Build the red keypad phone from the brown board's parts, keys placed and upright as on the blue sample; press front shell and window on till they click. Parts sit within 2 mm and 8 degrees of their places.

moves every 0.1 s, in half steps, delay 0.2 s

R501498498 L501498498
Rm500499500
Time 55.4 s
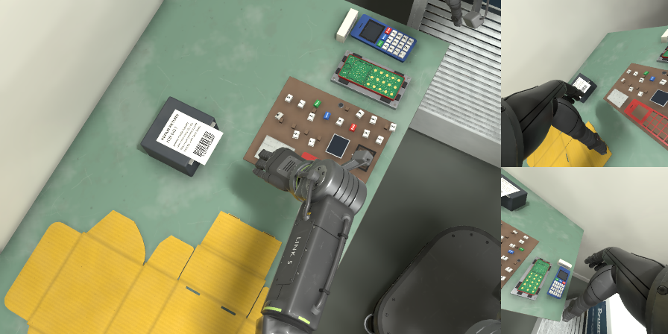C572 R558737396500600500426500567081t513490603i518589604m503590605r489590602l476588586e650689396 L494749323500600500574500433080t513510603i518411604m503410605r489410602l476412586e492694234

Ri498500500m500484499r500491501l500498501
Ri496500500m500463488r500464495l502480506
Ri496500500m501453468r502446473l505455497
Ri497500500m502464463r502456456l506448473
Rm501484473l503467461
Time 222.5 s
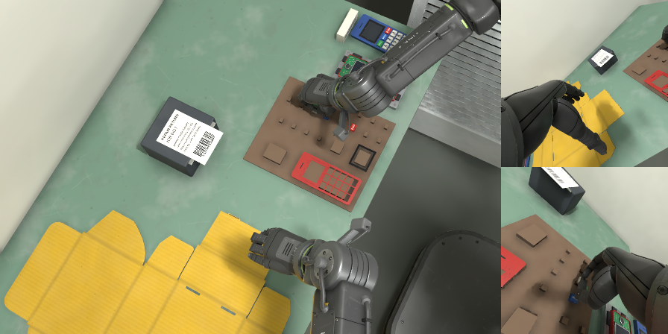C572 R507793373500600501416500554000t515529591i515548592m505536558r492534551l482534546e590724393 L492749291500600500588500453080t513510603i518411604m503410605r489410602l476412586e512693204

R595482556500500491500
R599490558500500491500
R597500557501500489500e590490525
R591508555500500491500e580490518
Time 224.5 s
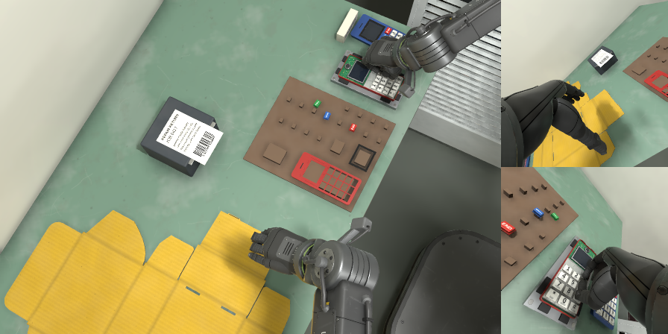C572 R541796393511599501416509553000t514529591i515548592m505536558r492534551l482534546e622720404 L493749291500600500588500453080t513510603i518411604m503410605r489410602l476412586e512693204

Rt500501500i500499500
Rt500499500i500501500
Rt500498500i500502500
Rt500497500i500503500
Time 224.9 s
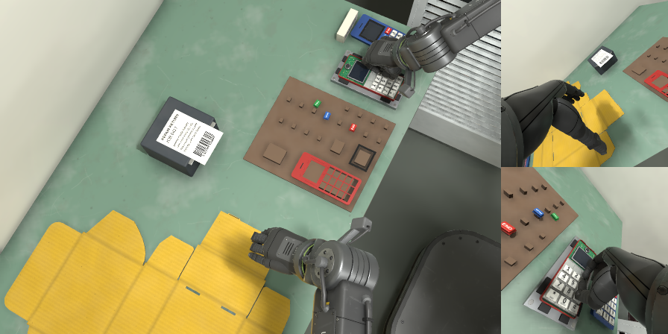C572 R541796393511599501416509553000t514529591i515548592m505536558r492534551l482534546e622720404 L493749291500600500588500453080t513510603i518411604m503410605r489410602l476412586e512693204

Rt500497500
hold
Rt500498500
hold
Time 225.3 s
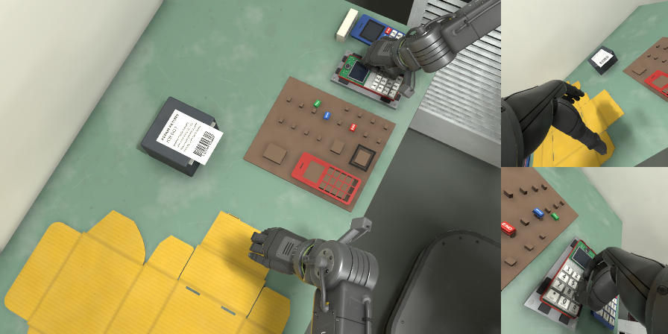C572 R541796393511599501416509553004t514527590i515551592m505536558r492534551l482534546e622720404 L493749291500600500588500453080t513510603i518411604m503410605r489410602l476412586e512693204

R503492499
R501484498
R491478496499498502500t500501500i499501499m500500501r500500501l500500501
R478476490500496504500m500500503r500500502
R455480478499494506500i500501500l500499502
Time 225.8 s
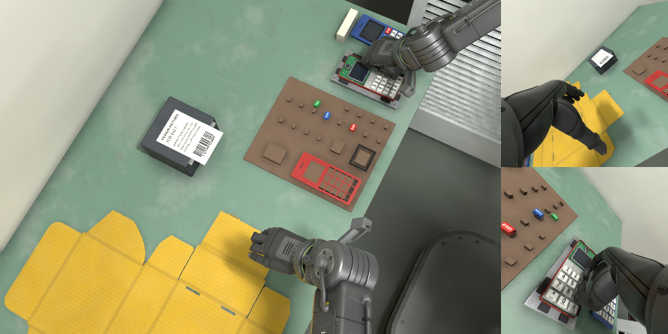C572 R541795393511599501416509554006t514525590i515551592m505536558r492534551l482534546e622720404 L493749291500600500588500453080t513510603i518411604m503410605r489410602l476412586e512693204

R435484469500492509500r500500502l500499502
R413492460499492511500m500500502l500499502e421500484
R399498456499492511500r500500502e413508478
R397506455499492511500l500500501e409514472
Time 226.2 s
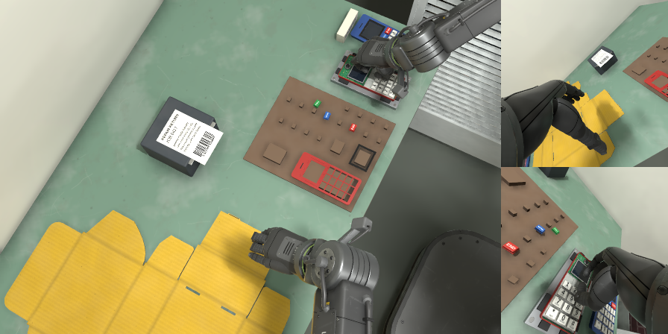C572 R534792390508600501414506551006t514526590i515552592m505536561r492534553l482533548e617719403 L493749291500600500588500453080t513510603i518411604m503410605r489410602l476412586e512693204

R405514457499492511500e415520468
R425520466499492511500
R445522476500494509500
R467520486
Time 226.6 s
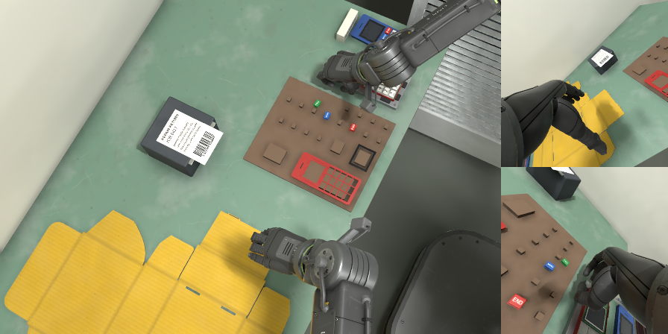C572 R516793383503600501411502546005t514527590i515552592m505536562r492534555l482532550e602721399 L492749291500600500588500453080t513510603i518411604m503410605r489410602l476412586e512693204

R484518492
hold
hold
hold
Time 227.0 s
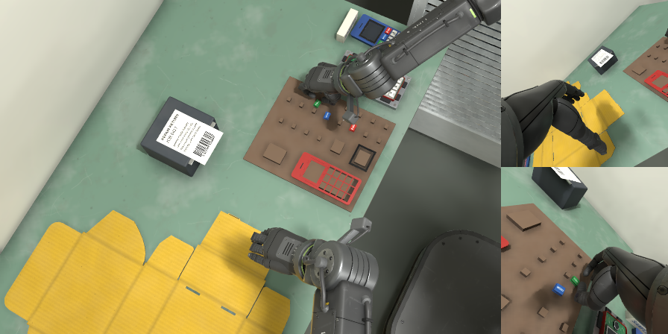C572 R508796379499600501410499544005t514527590i515552592m505536562r492534555l482532550e595724396 L493749291500600500588500453080t513510603i518411604m503410605r489410602l476412586e512693204

R503500499
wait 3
R500506496
R497512492
R497516492
